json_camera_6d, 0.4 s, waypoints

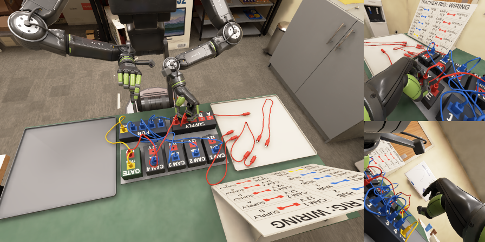R -166 -80 594, 1 100 -6, 43 -6 -90, 19, tips 15 23 124, 15 70 125, 6 44 75, -10 40 66, -22 39 59. L 14 -1 688, -20 96 20, -96 -23 17, 2, tips 20 -34 107, 18 -57 108, 7 -45 63, -10 -43 56, -22 -42 51. Base. Camera 625, 5 -56 -82
{"right": {"position": [-0.166, -0.080, 0.594], "rotation": [0.904, 0.014, 0.428, 0.428, -0.057, -0.902], "gripper": 0.019, "thumb": [0.015, 0.023, 0.124], "index": [0.015, 0.070, 0.125], "middle": [0.006, 0.044, 0.075], "ring": [-0.010, 0.040, 0.066], "little": [-0.022, 0.039, 0.059]}, "left": {"position": [0.014, -0.001, 0.688], "rotation": [-0.213, 0.157, -0.964, -0.957, -0.231, 0.174], "gripper": 0.002, "thumb": [0.020, -0.034, 0.107], "index": [0.018, -0.057, 0.108], "middle": [0.007, -0.045, 0.063], "ring": [-0.010, -0.043, 0.056], "little": [-0.022, -0.042, 0.051]}, "base": [0.000, 0.000, 0.000]}

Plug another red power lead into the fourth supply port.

{"right": {"position": [-0.166, -0.080, 0.594], "rotation": [0.903, 0.015, 0.429, 0.430, -0.057, -0.901], "gripper": 0.019, "thumb": [0.015, 0.023, 0.124], "index": [0.015, 0.070, 0.125], "middle": [0.006, 0.043, 0.075], "ring": [-0.010, 0.040, 0.065], "little": [-0.022, 0.039, 0.060]}, "left": {"position": [0.014, -0.002, 0.685], "rotation": [-0.211, 0.152, -0.966, -0.958, -0.230, 0.173], "gripper": 0.000, "thumb": [0.020, -0.062, 0.086], "index": [0.025, -0.032, 0.088], "middle": [0.007, -0.044, 0.063], "ring": [-0.010, -0.043, 0.055], "little": [-0.021, -0.041, 0.051]}, "base": [0.000, 0.000, 0.000]}
